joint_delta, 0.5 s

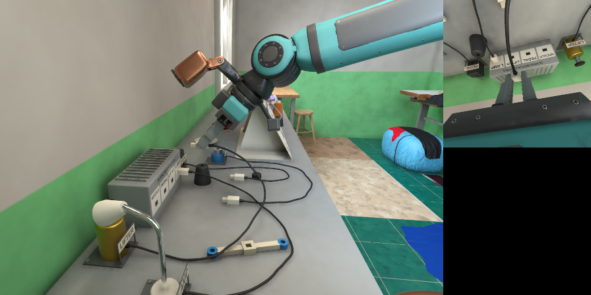R joints 27 -8 115 20 34 -29, 651 -256 150, 65 -12 -75, 19 98 0, 17. Camera 651 297 325, -7 -94 -32, -100 7 0

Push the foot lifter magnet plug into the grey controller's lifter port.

R503566537570404421483
